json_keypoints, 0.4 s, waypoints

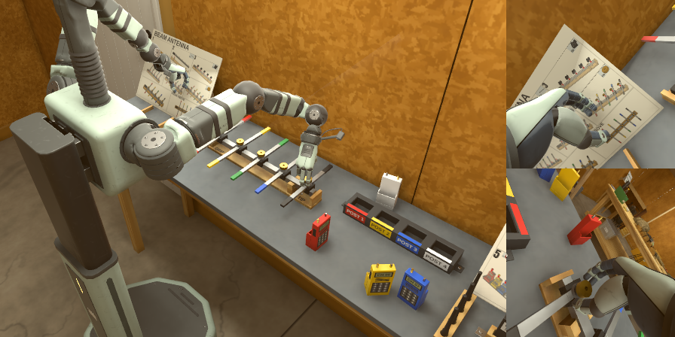R 494 -357 90, 1 1 -100, -93 -37 -1, 34, tips 13 15 105, 21 61 105, 6 62 105, -8 36 49. L 515 279 166, -1 0 -100, -100 -1 1, 37, tips 13 -14 104, 20 -64 106, 5 -64 105, -9 -34 56. Base. Camera -380 -960 1031, 55 53 -65, 68 -73 -2
{"right": {"points": [493.3, -358.5, 210.2, 519.0, -346.9, 90.5, 469.2, -366.9, 89.9], "thumb": [12.6, 15.4, 104.5], "index": [20.6, 61.5, 105.5], "middle": [5.5, 61.9, 104.9], "ring": [-8.3, 35.7, 48.6]}, "left": {"points": [516.0, 279.0, 286.1, 486.4, 279.0, 166.4, 543.0, 279.4, 165.8], "thumb": [13.0, -14.5, 104.4], "index": [19.8, -63.6, 105.5], "middle": [5.3, -63.8, 105.2], "ring": [-8.7, -33.6, 55.5]}, "base": [0.0, 0.0, 0.000]}

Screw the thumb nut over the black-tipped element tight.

{"right": {"points": [492.5, -358.5, 210.6, 510.8, -336.3, 90.8, 474.6, -379.5, 90.5], "thumb": [12.8, 14.1, 104.5], "index": [19.6, 63.2, 105.5], "middle": [5.5, 64.8, 104.9], "ring": [-8.3, 34.2, 55.0]}, "left": {"points": [515.9, 278.8, 286.1, 486.5, 278.9, 166.4, 542.8, 279.2, 165.9], "thumb": [13.0, -14.9, 104.8], "index": [19.8, -64.3, 105.5], "middle": [5.3, -64.1, 105.6], "ring": [-8.7, -33.6, 55.6]}, "base": [0.0, 0.1, 0.000]}
